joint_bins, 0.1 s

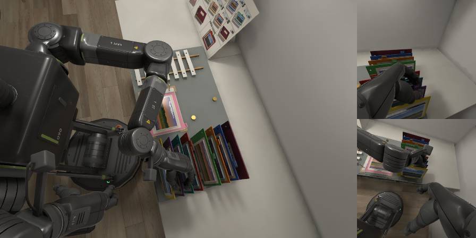R joints 131 64 -72 131 127 -101 84, 251 -190 1104, -43 22 -88, 90 -1 -44, 96, tips 15 -12 123, 23 106 124, 6 106 125, -10 40 66, -22 39 60. L joints 91 5 -80 104 37 -85 130, 494 -164 977, 21 -63 -75, -94 -34 2, 13, tips 15 -33 124, 24 -61 125, 6 -61 125, -10 -40 66, -22 -39 60. Torso joints 215. Base. Camera 426 -155 1592, 6 33 -94, 99 8 9

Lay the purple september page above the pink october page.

128 128 128 128 128 128 128 255 128 128 128 128 128 128 128 128 128 128 128 128 128 128 128 127 128 130 128 131 128 128 36 128 128 128 128 128 128 128 128 128 128 128 128 128 128 128 128 128 128 128
